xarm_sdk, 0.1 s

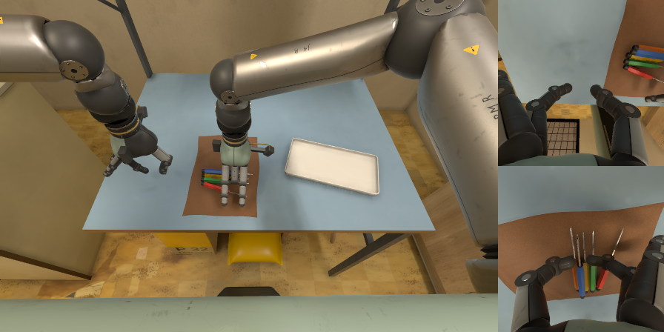R 485 31 23, -4 1 -100, -100 8 4, 14, tips 0 -17 129, 23 101 131, 0 15 131, -23 102 129. L 450 242 101, 0 -1 -100, -4 -100 1, 28, tips 0 24 145, 23 -103 129, 0 -22 147, -23 -103 129. Base. Camera 127 1 576, 57 -1 -82, -1 -100 0
right.set_servo_cartesian([484.9, 30.6, 23.1, 177.7, 0.1, -94.8])
right.set_gripper_position(96)
right.move_thumb(0.0, -16.8, 129.2)
right.move_index(23.0, 100.7, 131.0)
right.move_middle(0.0, 15.1, 131.0)
right.move_ring(-23.0, 102.4, 129.4)
left.set_servo_cartesian([450.3, 242.1, 100.6, 179.3, 0.2, -2.6])
left.set_gripper_position(188)
left.move_thumb(0.0, 23.9, 144.8)
left.move_index(23.0, -102.9, 128.9)
left.move_middle(0.0, -21.6, 146.6)
left.move_ring(-23.0, -102.9, 128.9)
base.move(0.0, 0.0, 0.0)

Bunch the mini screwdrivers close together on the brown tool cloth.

right.set_servo_cartesian([484.9, 30.5, 32.3, 177.6, 0.1, -94.7])
right.move_thumb(0.0, -16.7, 129.2)
right.move_index(23.0, 102.5, 129.2)
right.move_middle(0.0, 15.6, 131.0)
right.move_ring(-23.0, 101.8, 129.7)
left.set_servo_cartesian([450.3, 242.1, 100.7, 179.2, 0.2, -2.6])
left.set_gripper_position(192)
left.move_thumb(0.0, 24.1, 145.0)
left.move_index(23.0, -103.1, 129.2)
left.move_middle(0.0, -22.0, 145.8)
left.move_ring(-23.0, -103.1, 129.2)
base.move(0.0, 0.1, 0.0)
